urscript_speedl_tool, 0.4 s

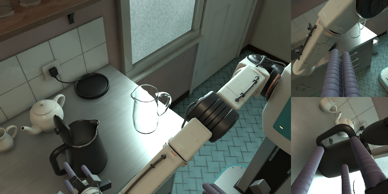R -240 796 406, -59 31 75, -35 -93 11, 65. L 150 588 256, -48 39 79, 87 12 48, 10. Camera 963, 0 73 68, 100 0 0

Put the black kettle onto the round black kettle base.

speedl(in_tool([0.088, -0.037, 0.100, -0.19, 0.11, -0.65]), a=5) # right
rq_move(113) # right
speedl(in_tool([0.001, 0.000, 0.002, 0.00, 0.00, 0.00]), a=5) # left
rq_move(233) # left
